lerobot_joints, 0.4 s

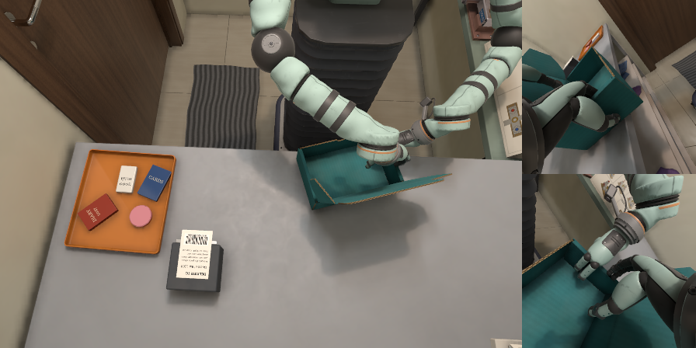R joints 69 12 -69 58 113 -73 -36, 456 78 944, 3 -11 -99, -25 96 -11, 63, tips 12 1 105, 17 78 105, 4 77 105. L joints 22 35 -38 98 80 -67 -17, 398 104 878, 3 -7 -100, -33 94 -7, 6, tips 15 -32 103, 18 -50 105, 3 -51 104. Torso joints 369. Base. Camera 797 -204 1779, -33 -3 -94, -6 100 -1
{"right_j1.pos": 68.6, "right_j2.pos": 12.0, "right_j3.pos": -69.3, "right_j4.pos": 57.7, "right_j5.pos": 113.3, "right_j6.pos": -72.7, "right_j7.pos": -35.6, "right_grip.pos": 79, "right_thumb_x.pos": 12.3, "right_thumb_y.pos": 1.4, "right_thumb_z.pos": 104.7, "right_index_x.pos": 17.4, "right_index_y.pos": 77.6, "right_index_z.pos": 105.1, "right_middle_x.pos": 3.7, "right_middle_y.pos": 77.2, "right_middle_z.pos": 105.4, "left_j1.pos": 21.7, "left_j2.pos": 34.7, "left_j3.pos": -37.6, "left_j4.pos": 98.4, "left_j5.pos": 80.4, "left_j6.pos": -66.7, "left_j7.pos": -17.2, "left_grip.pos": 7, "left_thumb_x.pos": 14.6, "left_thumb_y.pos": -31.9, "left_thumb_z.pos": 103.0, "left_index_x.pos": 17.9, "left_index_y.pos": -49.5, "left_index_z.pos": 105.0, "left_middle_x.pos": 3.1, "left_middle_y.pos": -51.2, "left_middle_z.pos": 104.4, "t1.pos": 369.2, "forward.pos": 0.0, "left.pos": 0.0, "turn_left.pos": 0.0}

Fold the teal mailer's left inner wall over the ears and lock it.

{"right_j1.pos": 68.7, "right_j2.pos": 10.4, "right_j3.pos": -70.5, "right_j4.pos": 54.9, "right_j5.pos": 112.7, "right_j6.pos": -73.6, "right_j7.pos": -35.6, "right_grip.pos": 83, "right_thumb_x.pos": 12.4, "right_thumb_y.pos": 1.5, "right_thumb_z.pos": 104.7, "right_index_x.pos": 17.3, "right_index_y.pos": 77.6, "right_index_z.pos": 105.1, "right_middle_x.pos": 2.7, "right_middle_y.pos": 84.1, "right_middle_z.pos": 107.4, "left_j1.pos": 21.7, "left_j2.pos": 34.7, "left_j3.pos": -37.5, "left_j4.pos": 98.1, "left_j5.pos": 80.6, "left_j6.pos": -66.6, "left_j7.pos": -17.5, "left_grip.pos": 7, "left_thumb_x.pos": 13.3, "left_thumb_y.pos": -30.9, "left_thumb_z.pos": 103.6, "left_index_x.pos": 18.0, "left_index_y.pos": -46.7, "left_index_z.pos": 104.4, "left_middle_x.pos": 3.1, "left_middle_y.pos": -52.5, "left_middle_z.pos": 104.1, "t1.pos": 368.5, "forward.pos": 0.0, "left.pos": 0.0, "turn_left.pos": 0.0}
